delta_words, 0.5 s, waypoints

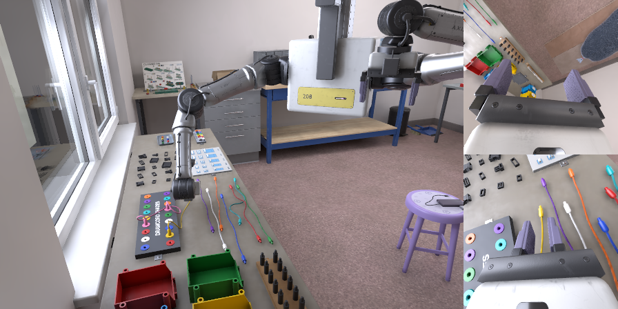R -193 572 1068, -3 45 89, 100 0 3, 26. L 367 152 706, 0 100 0, 87 0 -49, 94. Base. Camera 634, -1 37 93, 100 4 0

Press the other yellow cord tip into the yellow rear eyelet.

R left 5 down 28 away 61 ccw 1 L right 0 B500500500
